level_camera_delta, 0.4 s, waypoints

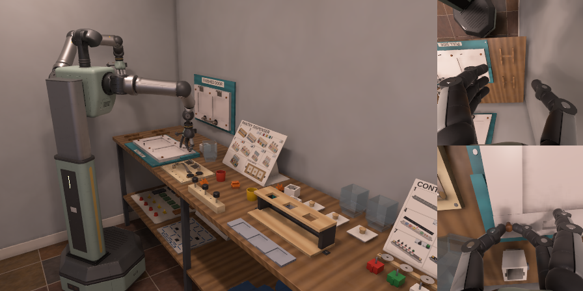R -200 745 2137, -1 100 2, -55 -2 83, 9, tips 0 -16 145, 23 80 145, 0 10 146, -23 87 141. L -732 347 2546, 0 100 -1, -45 1 90, 76, tips 0 48 145, 23 -46 147, 0 -46 146, -23 -46 147. Base. Camera 1619, 0 32 95, 100 0 0

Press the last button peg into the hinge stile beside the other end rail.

R500505500500500500491t500514494i500498500m500479490r500502499 L500500500500500500501t500500500i500500500m500500500r500500500 B500500500
